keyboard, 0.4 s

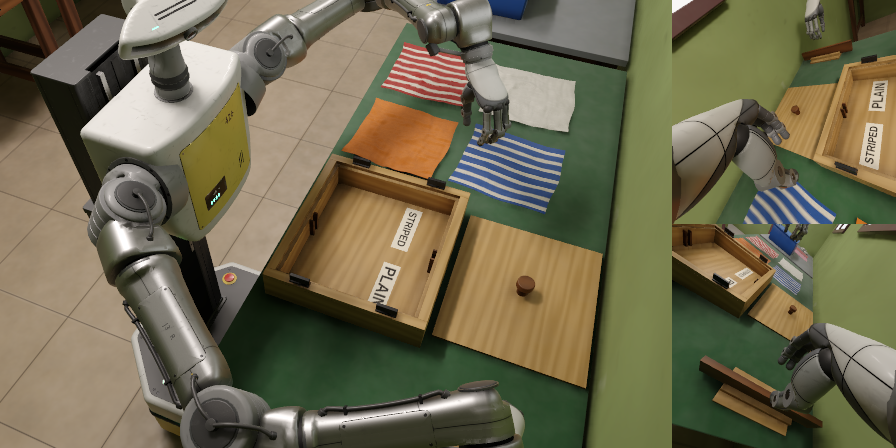R 237 917 305, 0 100 0, 47 0 88, 43, tips 14 21 134, 25 80 135, 6 81 135, -11 82 131. L 311 823 940, 0 100 -1, -46 1 89, 49, tips 13 -18 134, 25 -84 135, 6 -84 135, -11 -84 131. Base. Camera 1064, 1 77 63, 100 -1 0

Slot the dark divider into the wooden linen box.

R> d8 f12 s3 q1 L> a5 f7 w52 e12
